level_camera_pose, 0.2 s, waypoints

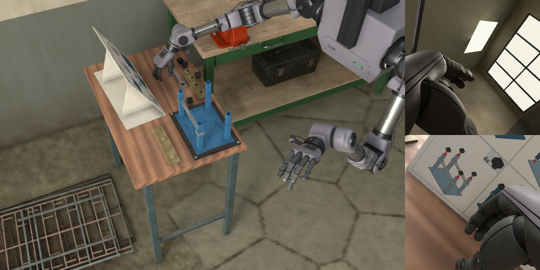R -165 1504 1632, 0 100 0, -82 0 -58, 33, tips 15 23 125, 23 71 126, 5 71 125, -11 40 66, -27 38 60. L 245 1090 753, -44 43 -79, 33 89 30, 96, tips 15 12 123, 26 -105 124, 5 -106 125, -16 -106 122, -40 -102 103. Base. Camera 1569, 1 76 65, 100 -1 0
R459876658500600500418500442033t500500500i500500500m500500500r500500500l500500500 L561773438456543421533589530096t500500500i500500500m500500500r500500500l500500500 B500500500

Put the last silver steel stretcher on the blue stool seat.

R458876658500600500418500442033r500500499l500499500 L561772438456543421533590530096 B576518373
